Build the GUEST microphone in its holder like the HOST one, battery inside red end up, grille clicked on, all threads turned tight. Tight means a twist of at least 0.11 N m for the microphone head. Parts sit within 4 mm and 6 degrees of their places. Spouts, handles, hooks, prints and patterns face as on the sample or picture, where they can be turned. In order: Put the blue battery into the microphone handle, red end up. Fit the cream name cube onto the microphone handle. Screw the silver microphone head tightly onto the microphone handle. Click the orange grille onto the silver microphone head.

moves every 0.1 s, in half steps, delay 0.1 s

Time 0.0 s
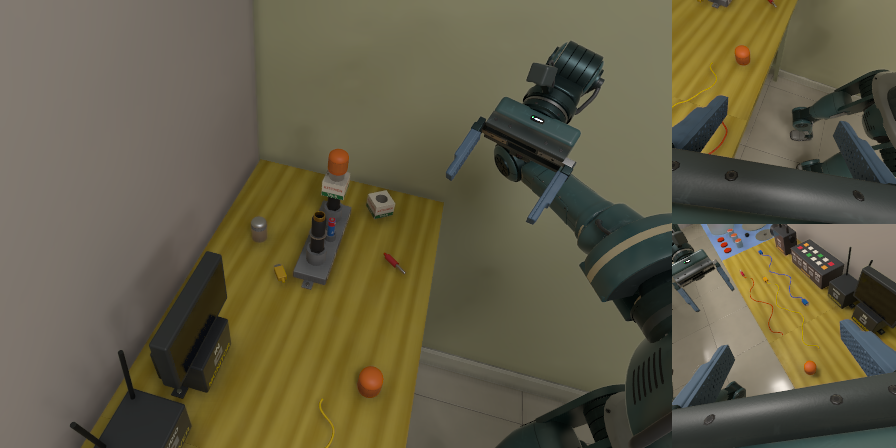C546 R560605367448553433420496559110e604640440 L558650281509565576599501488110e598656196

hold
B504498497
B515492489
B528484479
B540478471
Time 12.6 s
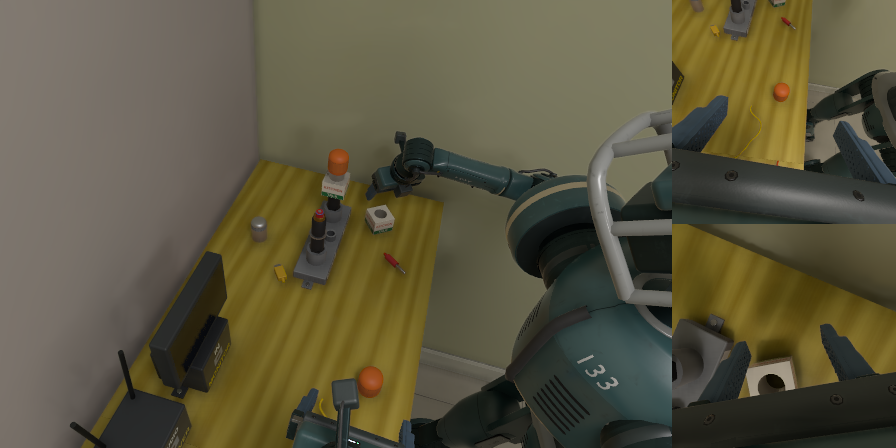C546 R547704476482589542593501538073e630670446 L519650313522565573596501471110e544656223

R498482467501502498500
R494484452
R493492447
R495508461
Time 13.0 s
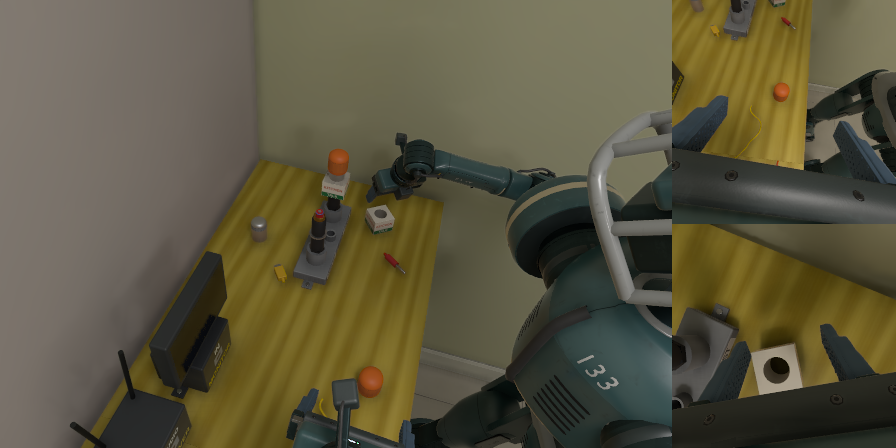C546 R547701471483589542593501537073e629670447 L519650313522565573596501471110e544656223

R496520481
R497516493
hold
hold
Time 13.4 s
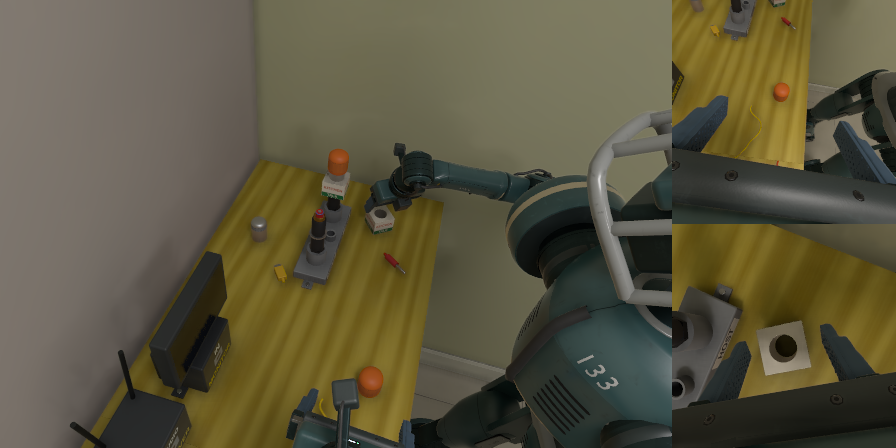C546 R546703464483589542593500537073e628670447 L519650313522565573596501471110e544656223

R498510496
R497524493
R496536495
R497542498500500500478
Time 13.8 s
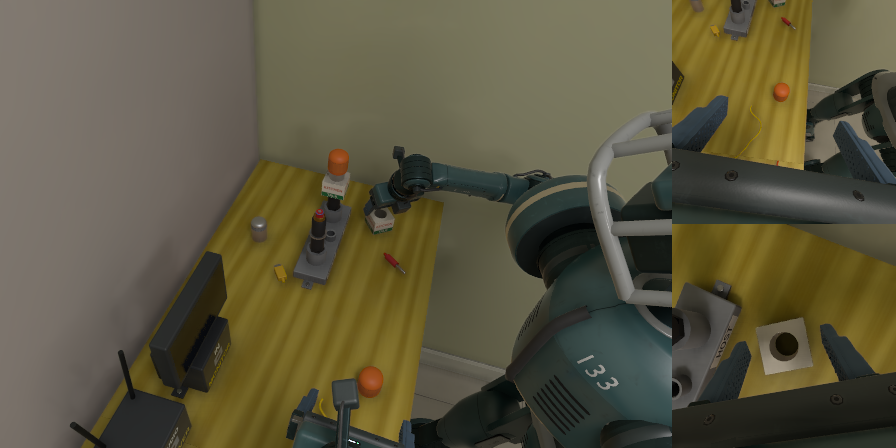C546 R546705464483589542593500537073e628671447 L519650313522565573596501471110e544656223

R497534501
R499522502
R499510502
hold
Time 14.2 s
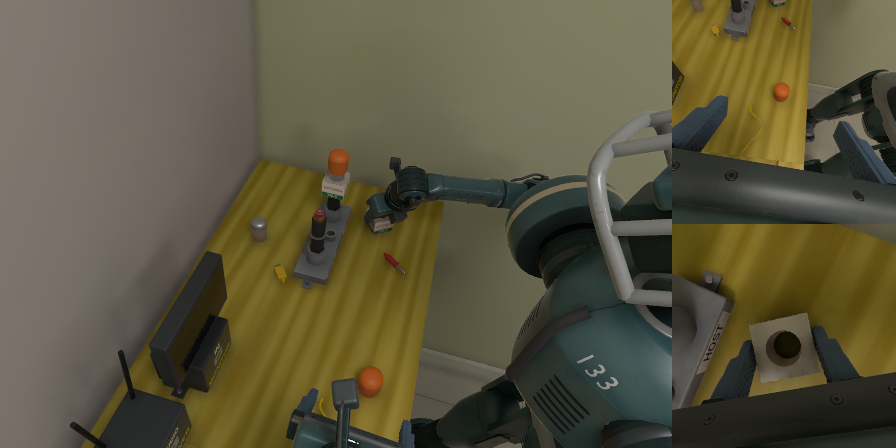C546 R545713463483589542593500537057e629672445 L519650313522565573596501471110e544656223

hold
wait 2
R500490500500498500500
R498474499
R490448493500492500500
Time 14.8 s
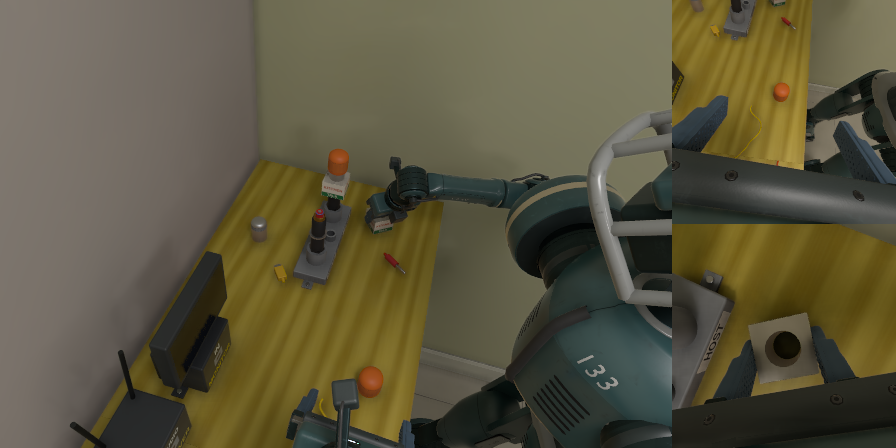C546 R545712463483589542593500538053e629672446 L519650313522565573596501471110e544656223

R481430482498482499500
R470420473498474499500
R462416467498468499500e460462533
R459416465498464499500
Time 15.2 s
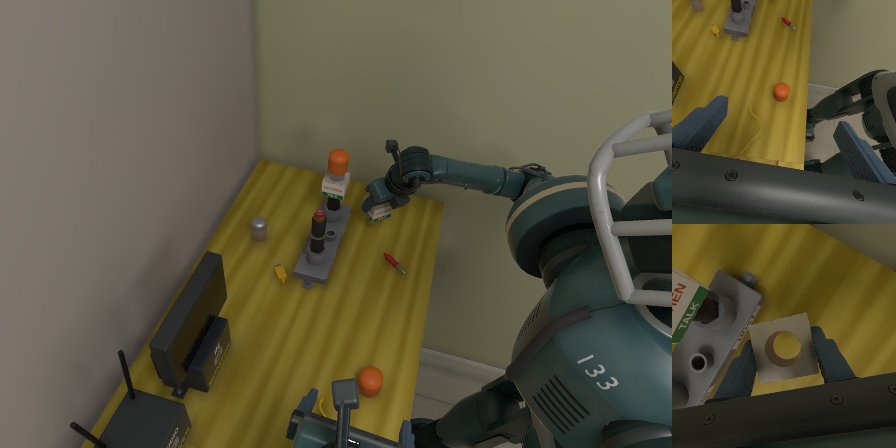C546 R540696459477590538586500551053e624669449 L519650313522565573596501471110e544656223

R458418462499462497500
R453424459498462499500
R450428456498462499500
R447438454498462499500
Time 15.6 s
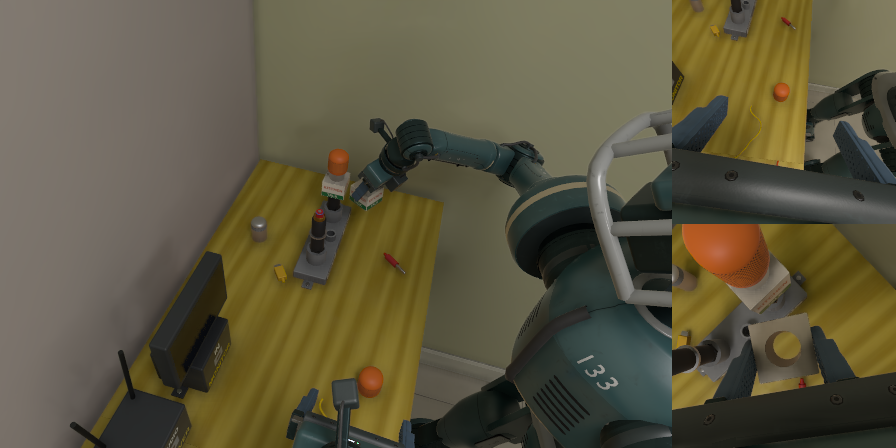C546 R530679450469590529568500573053e614659457 L519650313522565573596501471110e544656223

R446446451499462502500
R441456445501462503500
R436466442501462503500
R436476442501464503500
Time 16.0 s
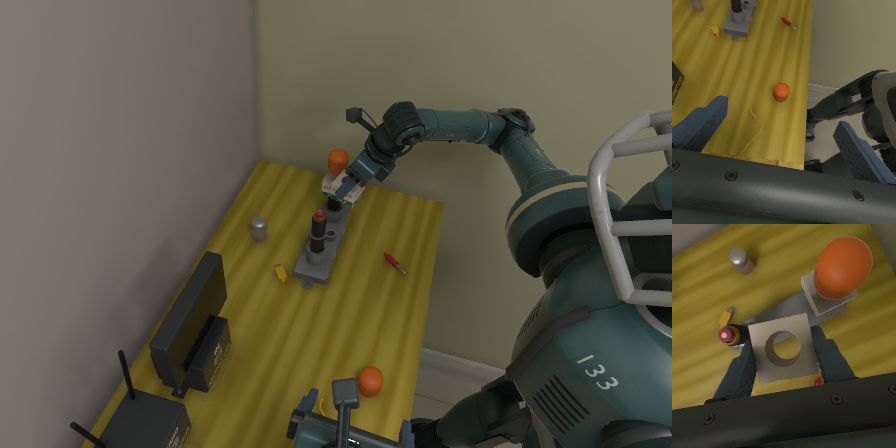C546 R520669441462590521548500588053e604641462 L519650313521565573596501471110e544656223

R437482443501466503500
R451492455501474503500
R467498470501484503500
R483500486498492503500
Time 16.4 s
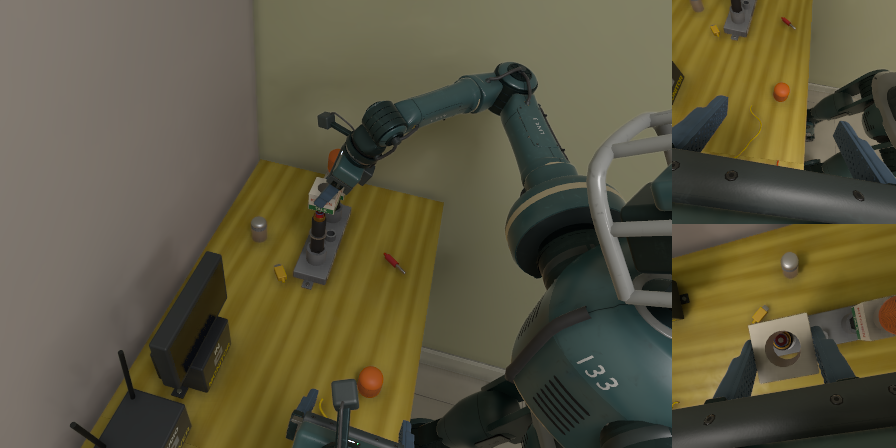C546 R507665429457590512526499597053e595616461 L519650313522565573596501471110e544656223

R493500496499496502500
hold
hold
R502508501
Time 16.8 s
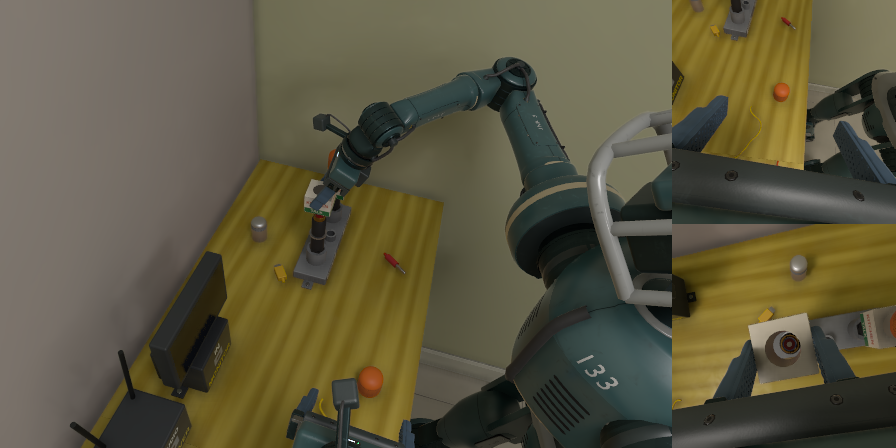C546 R505665427456589510522500598053e594613460 L519650313522565573596501471110e544656223

R502518501
R502528501497500501500
R502536501e498524503
R501538503
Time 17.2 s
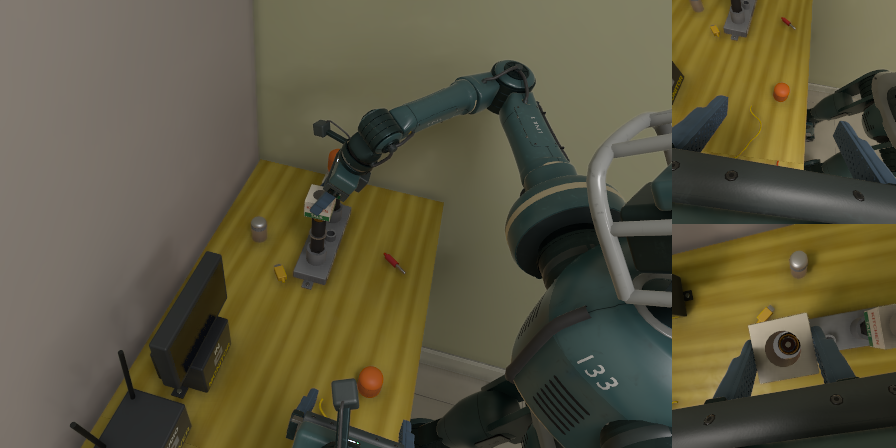C546 R505670428456589509522501597053e594615461 L519650313522565573596501471110e544656223

R499538502
R500540500
R501542498
R500542500
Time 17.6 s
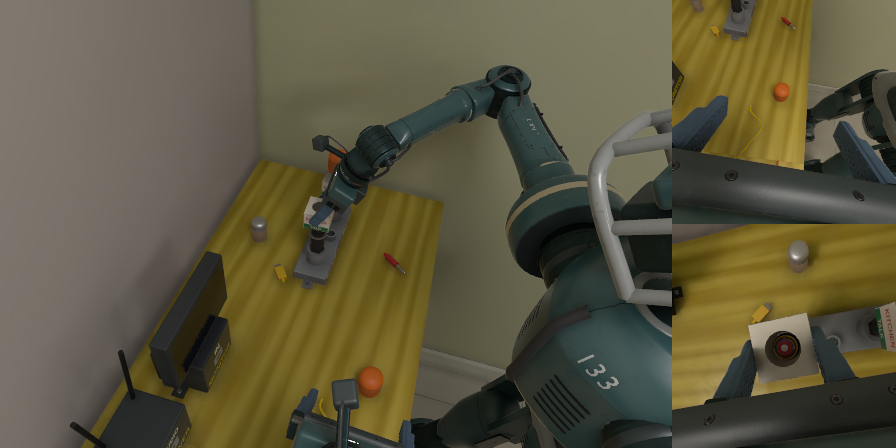C546 R505679428456589509522501597053e593618461 L519650313522565573596501471110e544656223

R500536500
R500524500
R500514500
hold
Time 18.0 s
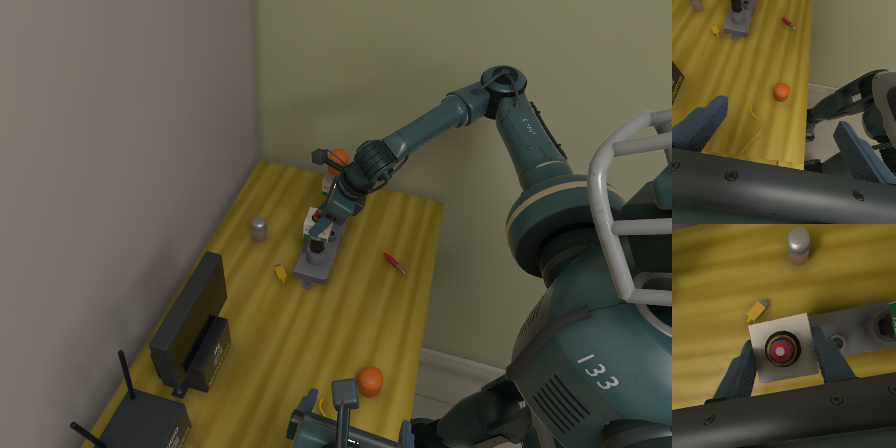C546 R505685428456589509522501598053e592618461 L519650313522565573596501471110e544656222

hold
hold
R500502500500500500516
hold
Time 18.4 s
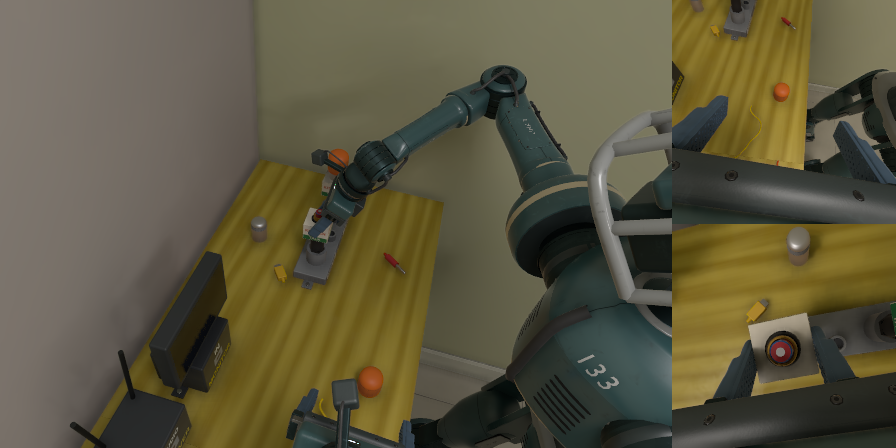C546 R505686428456589509522501597055e592618461 L519650313522565573596501471110e544656222

hold
hold
hold
R503492499
R506482499
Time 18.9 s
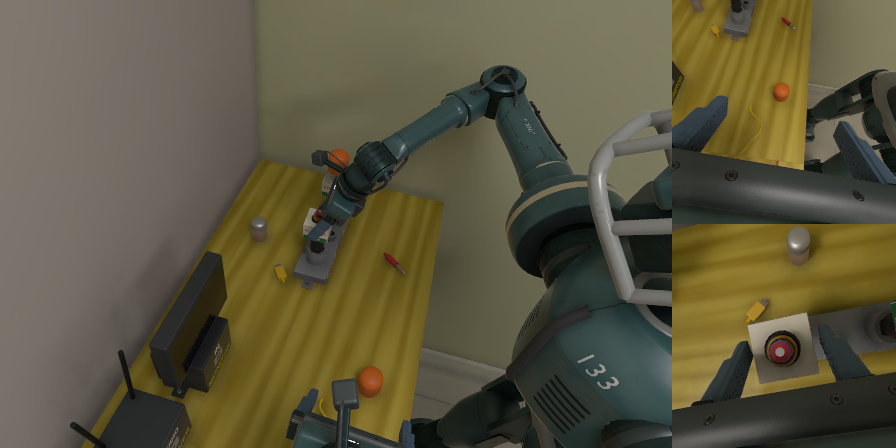C546 R505686428456589509522501598069e591618461 L519650313522565573596501471110e544656222

R507468497
R509454497
R508440498500494500500
R504434501500488500487
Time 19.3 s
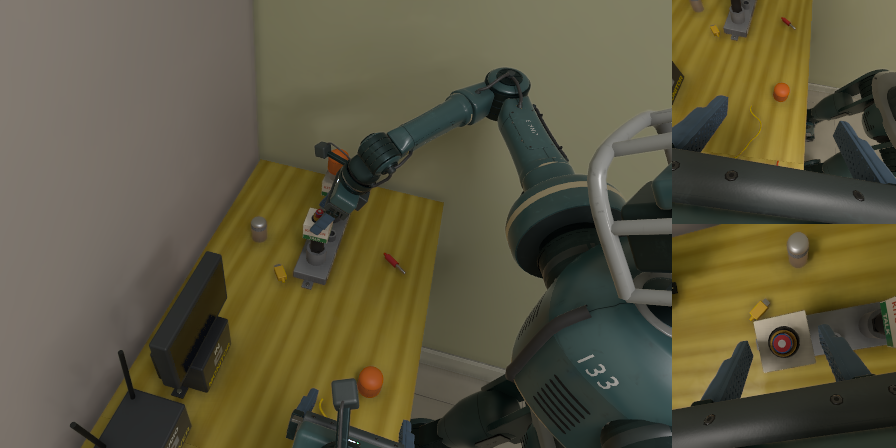C546 R507679427456589509522501598069e594620462 L519650313522565573596501471110e544656223

R494434508499480502500
R483442515499476504500
R470458526499472504500
R463474533499472504500
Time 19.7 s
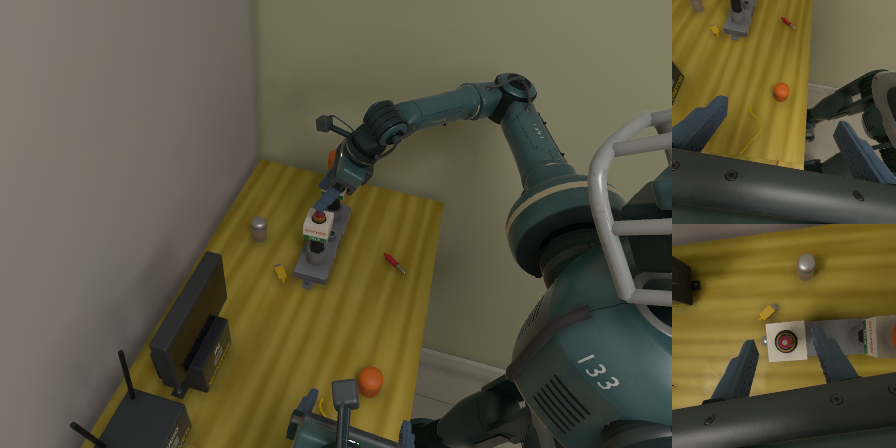C546 R505665429453588503509502600056e598622462 L519650313522565573596501471110e544656223

R464488531499478504500
R474496524501486503500
R487500513
R495500504499498502500
